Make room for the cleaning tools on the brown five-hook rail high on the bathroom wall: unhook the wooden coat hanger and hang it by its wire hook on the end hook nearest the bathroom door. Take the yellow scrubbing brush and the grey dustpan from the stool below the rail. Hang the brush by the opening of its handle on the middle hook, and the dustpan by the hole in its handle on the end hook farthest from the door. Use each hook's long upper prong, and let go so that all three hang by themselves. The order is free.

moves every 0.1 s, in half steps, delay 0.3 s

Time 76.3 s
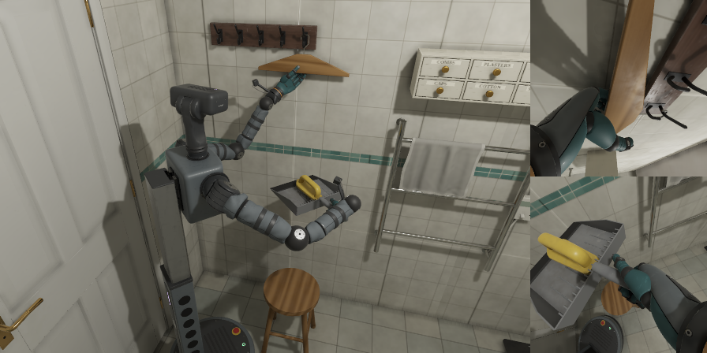C532 R562723532432567529565538566000t564596580i522541580m505538565r490538559l476537554e526690460 L541603648568427496475483405065t515494625i521414625m504413625r488413622l472416609e467686605

Lt500496500i500505500m500505500r500505500l501504500
Lt500496500i500505500m500505500r500505500l501504500
Lt500496500i500505500m500505500r500505500l500504500
Lt500495500i500505500m500505500r500505500l500504500
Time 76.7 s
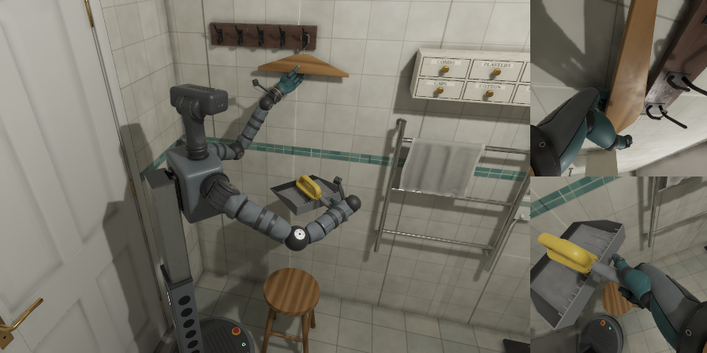C532 R562723532432567529565538566000t564596580i522541580m505538565r490538559l476537554e526690460 L541603648568427496475483405056t515490625i521420625m504419625r488419622l472421609e467686605

Lt500495500i500505500m500505500r500505500l500504500
Lt500495500i500505500m500505500r500505500l500505500
Lt500495500i500505500m500505500r500505500l500505500
Lt500495500i500505500m500505500r500505500l500505500
